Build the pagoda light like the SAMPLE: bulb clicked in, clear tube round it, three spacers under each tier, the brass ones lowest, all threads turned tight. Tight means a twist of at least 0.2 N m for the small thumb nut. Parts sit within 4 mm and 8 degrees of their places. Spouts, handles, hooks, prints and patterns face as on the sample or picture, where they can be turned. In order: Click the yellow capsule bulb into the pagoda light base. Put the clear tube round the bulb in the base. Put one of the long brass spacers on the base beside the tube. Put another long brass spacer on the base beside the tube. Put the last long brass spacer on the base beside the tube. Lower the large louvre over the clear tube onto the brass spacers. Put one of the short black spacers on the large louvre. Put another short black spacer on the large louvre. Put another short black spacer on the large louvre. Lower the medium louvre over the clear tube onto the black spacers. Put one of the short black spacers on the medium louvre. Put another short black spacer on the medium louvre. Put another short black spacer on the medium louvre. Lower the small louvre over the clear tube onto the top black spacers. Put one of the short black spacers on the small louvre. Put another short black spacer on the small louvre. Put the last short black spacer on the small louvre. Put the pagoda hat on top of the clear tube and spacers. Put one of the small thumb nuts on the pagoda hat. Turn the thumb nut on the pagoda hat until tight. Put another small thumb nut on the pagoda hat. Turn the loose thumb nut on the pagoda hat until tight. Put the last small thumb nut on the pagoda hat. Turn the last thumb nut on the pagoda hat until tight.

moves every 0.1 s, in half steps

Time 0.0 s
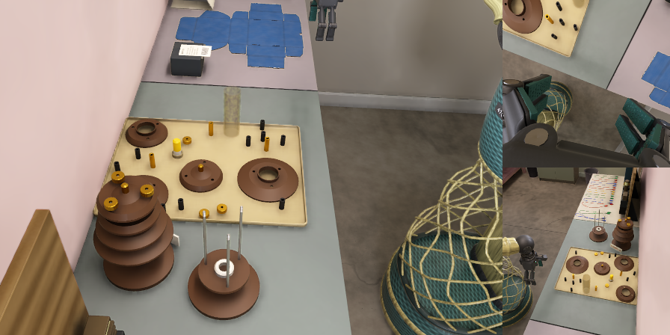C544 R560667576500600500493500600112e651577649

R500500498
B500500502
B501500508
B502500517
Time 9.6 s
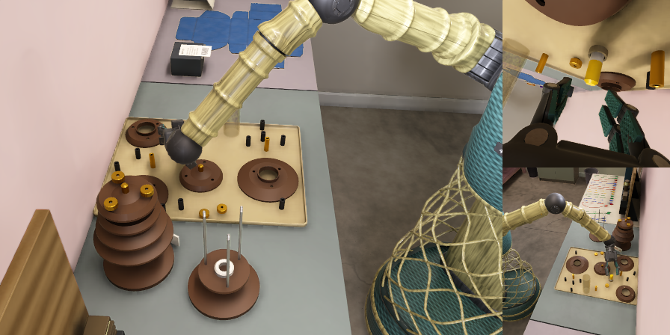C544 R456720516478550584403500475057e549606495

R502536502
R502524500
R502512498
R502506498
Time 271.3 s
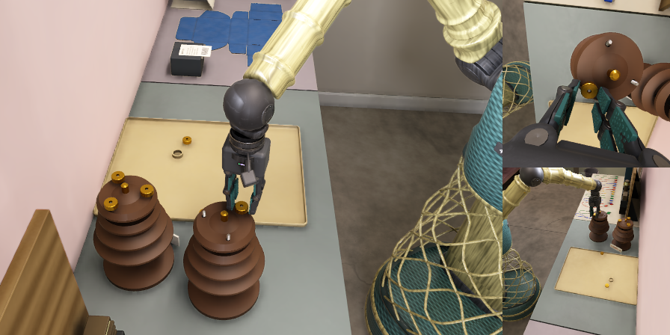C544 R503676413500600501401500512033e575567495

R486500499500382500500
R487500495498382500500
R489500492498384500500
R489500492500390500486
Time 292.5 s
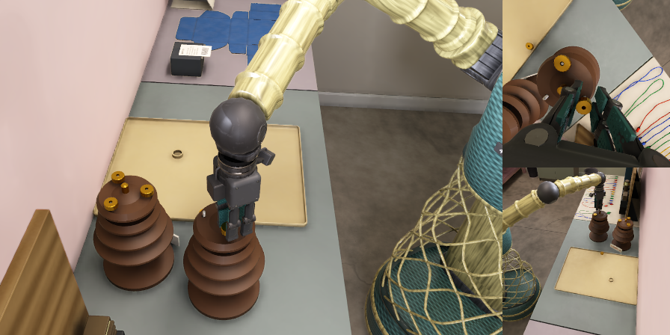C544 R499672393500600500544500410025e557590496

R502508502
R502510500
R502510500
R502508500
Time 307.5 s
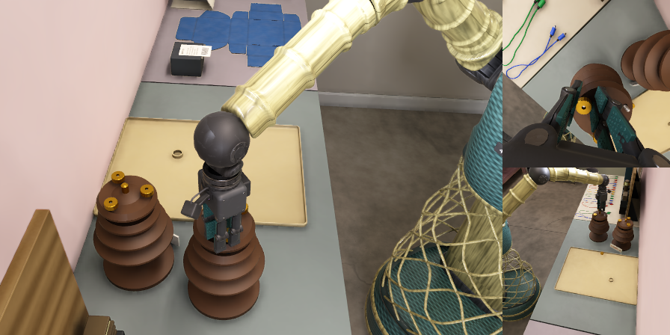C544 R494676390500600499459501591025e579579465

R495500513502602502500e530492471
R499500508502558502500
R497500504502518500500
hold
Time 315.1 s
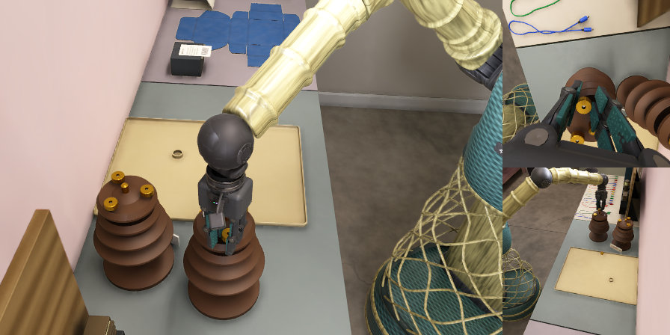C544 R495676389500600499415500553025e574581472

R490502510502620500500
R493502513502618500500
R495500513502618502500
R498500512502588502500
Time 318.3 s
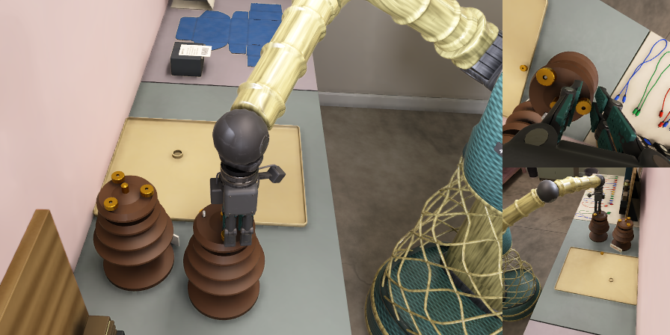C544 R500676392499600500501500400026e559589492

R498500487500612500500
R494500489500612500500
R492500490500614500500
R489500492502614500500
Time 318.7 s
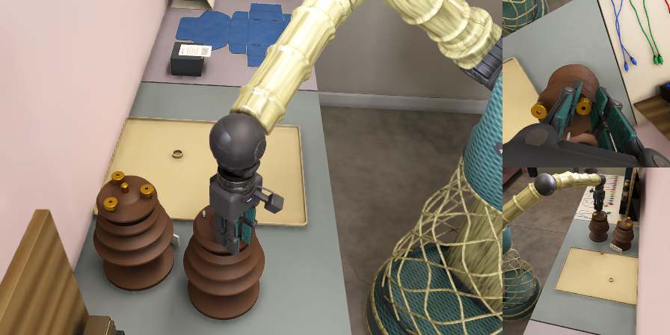C544 R499676389500600499426500433026e565584484

R489500496502618500500
R488500498502618500500e528488460
R487500502502620500500e527490462
R487500506502620500500e530490461
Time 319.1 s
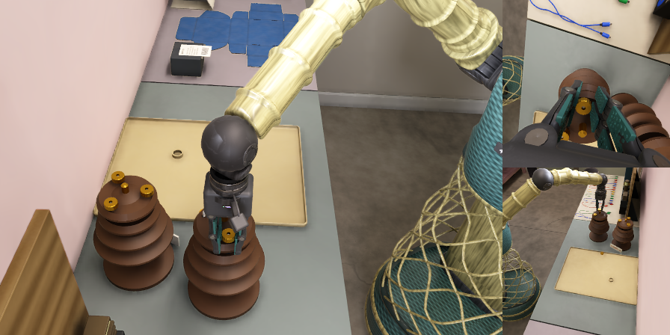C544 R496676388500600500401500516025e571582475

R488500508502618500500
R490500510502618502500
R493500513502618502500
R495500513502618500500
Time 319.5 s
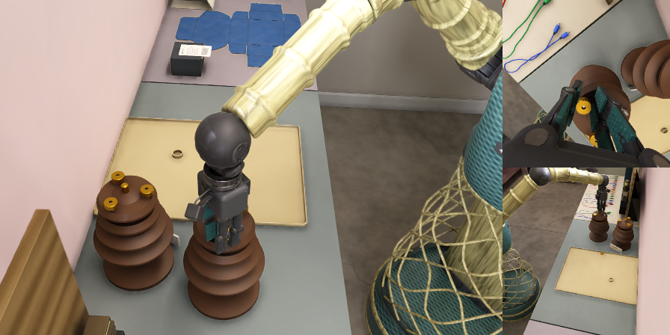C544 R494676390499600499450500587025e577579467

R497500514502616500510
R500500508502570500508
R502500502502512500500
R501500496502452500500
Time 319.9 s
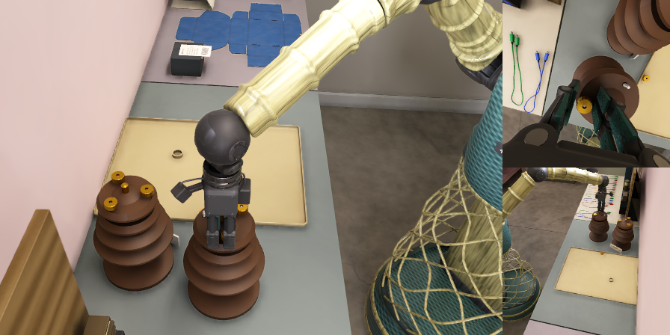C544 R493676392500600500499500600033e582578462

R502500490500406500500
R505498487500386500500
R508498487500384500500
R512500490500382500500e466510540
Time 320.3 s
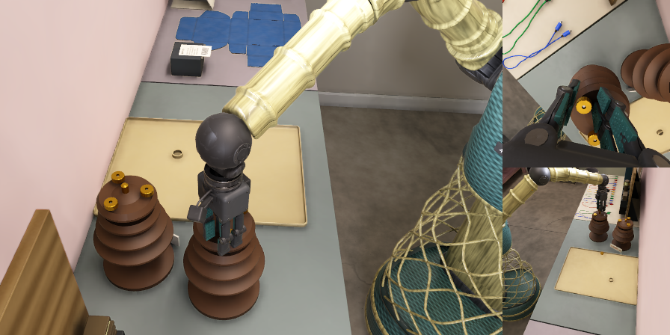C544 R494676389500600500429500570033e576580469

R514500492500382500500e466512542
R515500497500380500500
R516500499500382500500
R516498501500382500500
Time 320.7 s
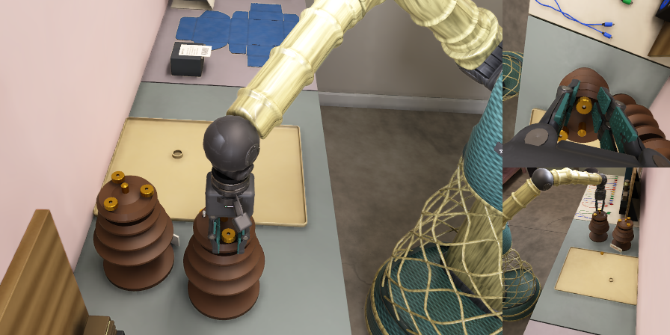C544 R497676388499600500401499488033e569582477

R515500505500382500500
R513500508500384500500
R510500510500388498500
R508498512500388498500e468524543
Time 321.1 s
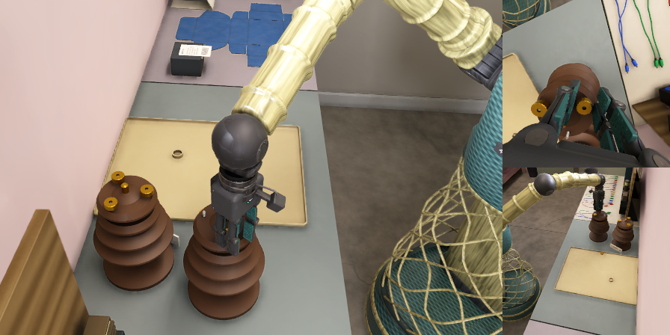C544 R500676390499600500437499422033e563585486

R506500513500388500500e467526545
R501500514500388500500e470526541
R499498514500392500500
R498500510500416500486
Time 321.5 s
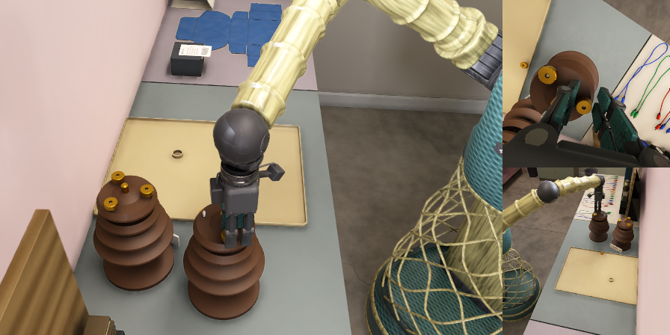C544 R500676393499600500526500403033e557590495

R499500504500468500500
R503500494500524498500
R504500491500572500500
R503500486500598500500
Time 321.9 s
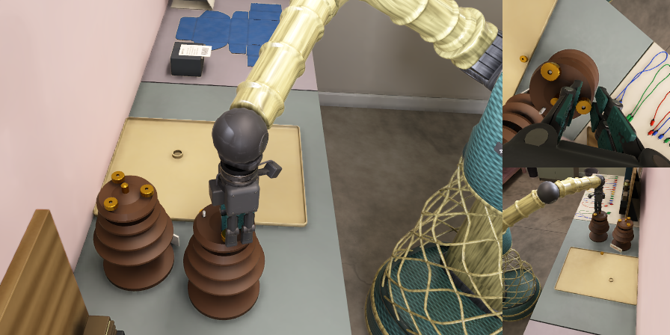C544 R500676392499600500517500401026e558589494

R501500486500610500500e523480464
R498500487500612500490
R494500489500612500500
R492500490500614500500
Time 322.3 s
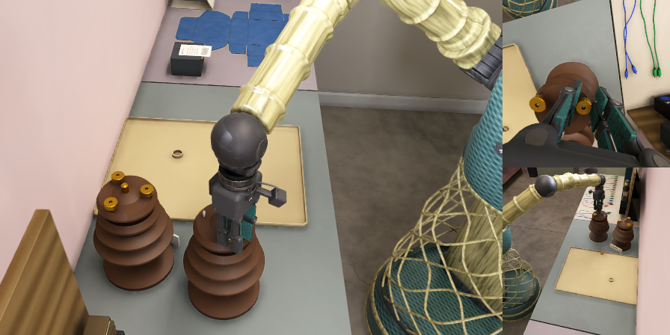C544 R500676389500600500438499421026e563585486

R489500492502616500500
R489500496502618500500
R486500497502620500500e528490460
R487500502500618500500
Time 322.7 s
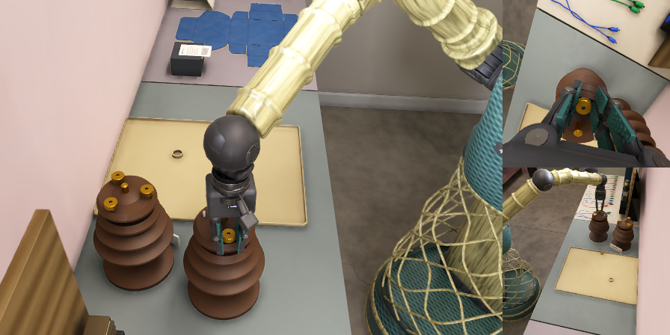C544 R497676388500600500400500498026e569582477

R489500506500618500500
R488500508502618500500
R492500511502618500500
R493500513502620500500
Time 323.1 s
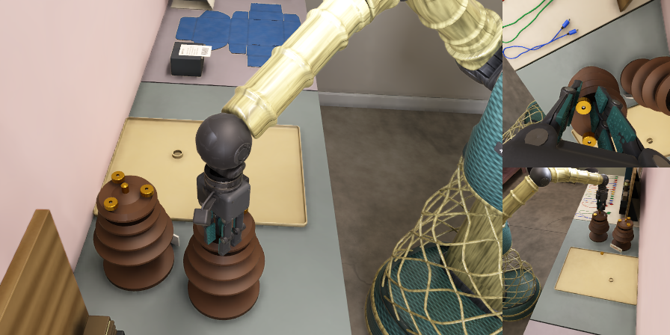C544 R494676389499600499435500576026e576580469

R497500516502620500500
R499500514500610500500
R502500509500568500500
R504500503502524500500
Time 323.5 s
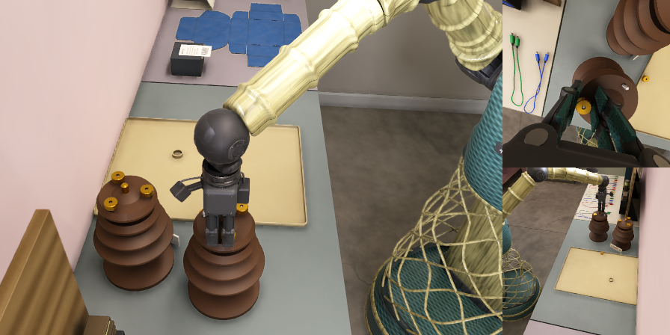C544 R493676392499600499504501600026e582578462

hold
hold
R502500498500490498510
R503500496500474498507
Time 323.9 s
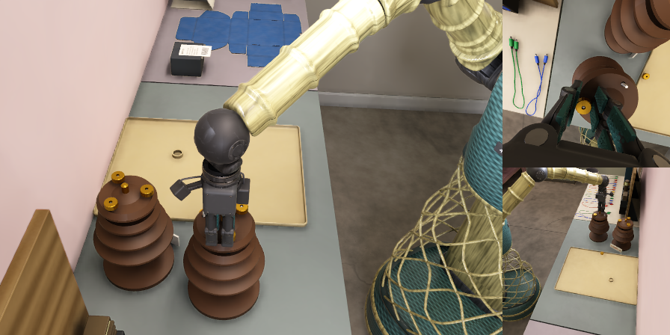C544 R493676392499600500504500600026e582578462

R503500493502436500500
R504500489502402500500e467510533
R507500487500386500500
R508500489500382500500
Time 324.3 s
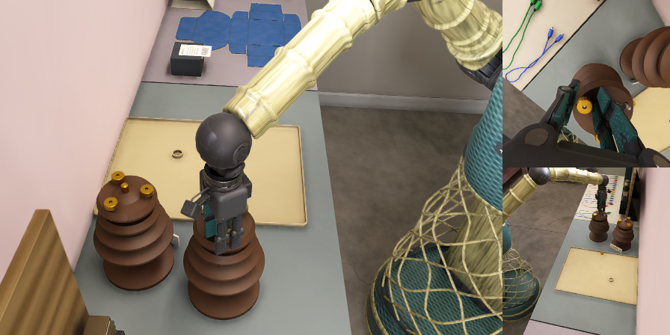C544 R494677390499600500443499582033e577580468

R512498490500382500500
R516498493500382500500
R515500497500382500500
R514500501500382498500
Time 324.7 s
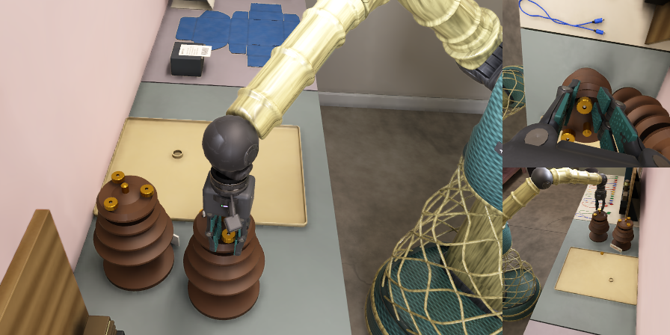C544 R497676388499600500400499507033e570581476

R514500503500382498500
R515500505500382500500
R513498508500384500500e469516547
R510498510500386500500e467522547
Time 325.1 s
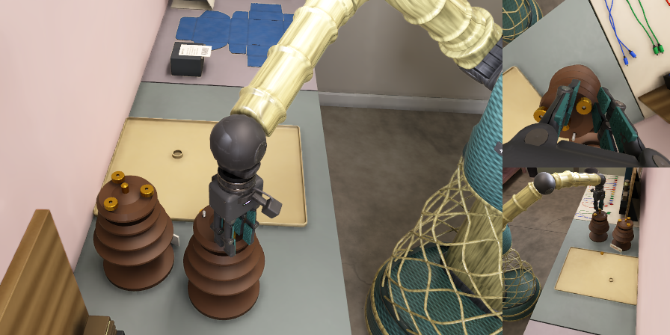C544 R500676389499600500432500427033e564584485

R506500513500386500500
R506502513500388500500
R504498513500390498500
R499498514500392498486
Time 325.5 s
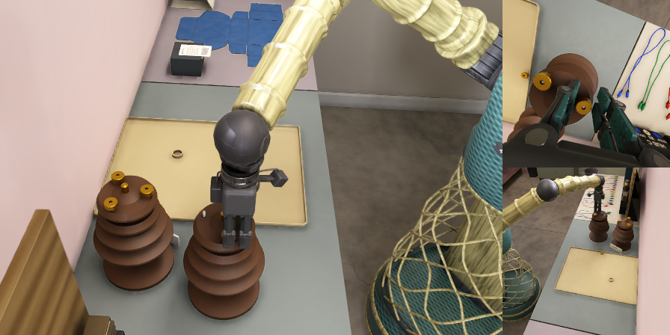C544 R501676392499600500510500400033e558589493

R496502509500426500500
R500500502500480500500
R503500494500534500500
R504500491500578500500e517484477
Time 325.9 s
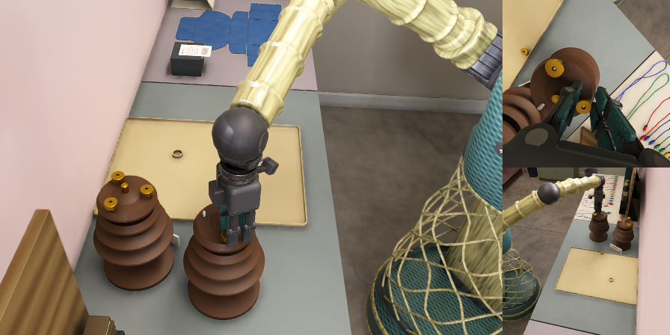C544 R500676393499600500531500405025e557590495

R503500486500604500492e522480468
R499500486500612500500e525478462
R496500487500612500500e526480458
R494500489500612500500e528480459
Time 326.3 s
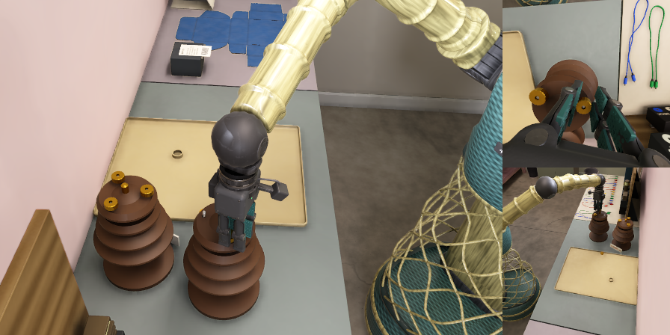C544 R500676390500600500453500412025e562586488

R492500490500614500500e529482457
R489500494502618500500e529484457
R487502495502618500500
R486502499502618500500
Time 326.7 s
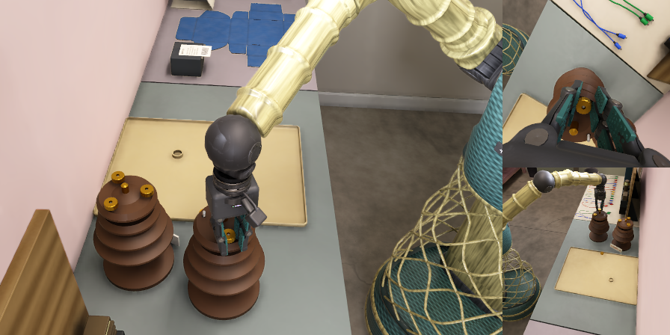C544 R497676388500600500402500480025e568583479

R487502504502618500500
R487502506502618500500
R488500508502618500500
R492500511502618500500
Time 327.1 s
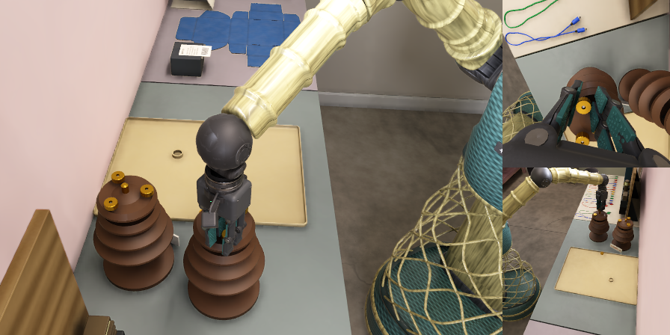C544 R494676389500600499423500564025e574581470

R493500513502610502500
R498500510502582502500
R502498498500482500500
hold
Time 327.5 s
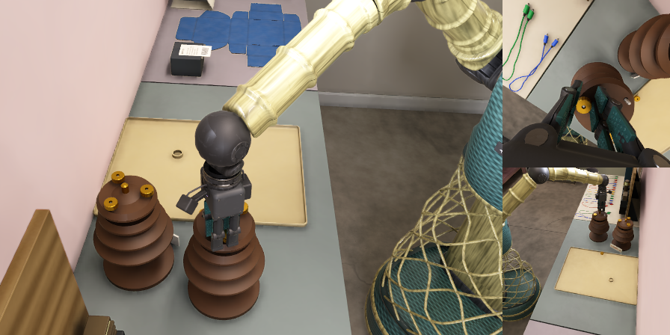C544 R494676390499600500456500590025e578579466

hold
hold
hold
R500498500500522500490
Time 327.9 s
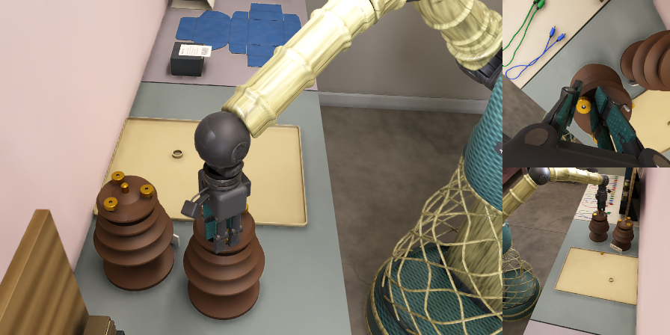C544 R494676390500600500449500586025e577579467

R497498504500542500500
R500498502500534500500
hold
hold
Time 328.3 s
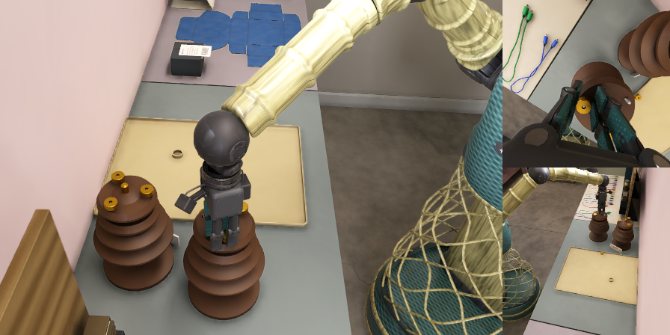C544 R493676391500600499467500594025e579579465

hold
hold
R500498498500502500510
R500498498500502500507
hold
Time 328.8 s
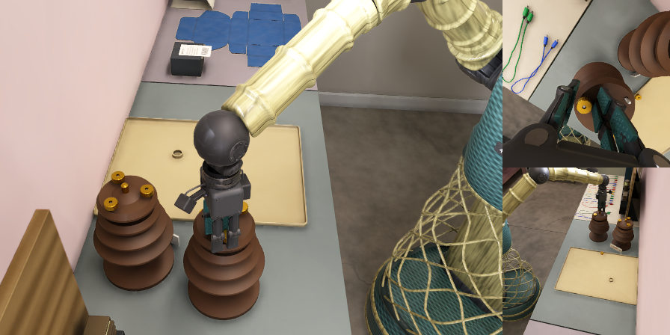C544 R493676390500600499467500594032e579579465

hold
hold
hold
hold
R502486500
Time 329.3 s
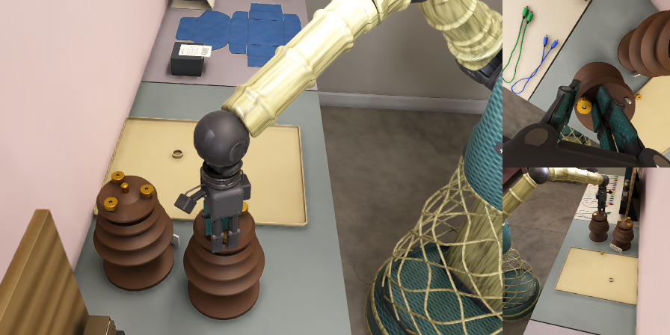C544 R493676390500600500468500595032e579579465

R502468502
R499440504
R498424512500498500500
R490434541500494500500
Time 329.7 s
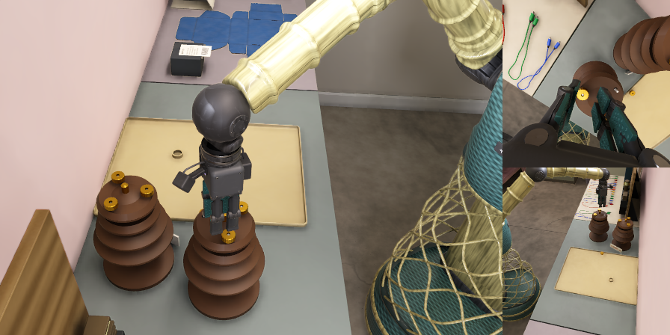C544 R493663393500600499467500594032e581575467

R484458572500490500500
R478488594500486500500
R476512597502484500505
R476530595502482500500
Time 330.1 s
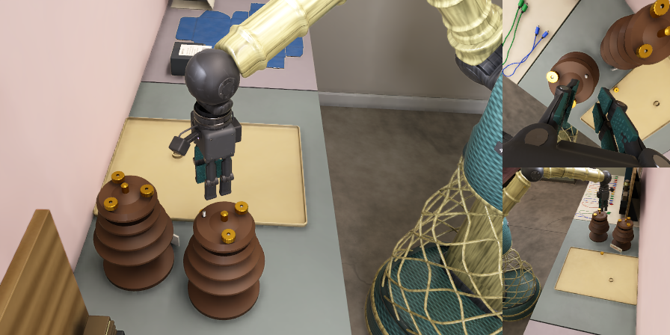C544 R488662412499600500456500590037e580568480

R479540590500482500500
R481550588500480500500e471500566
R482558584502480500500
R482566576502480498500
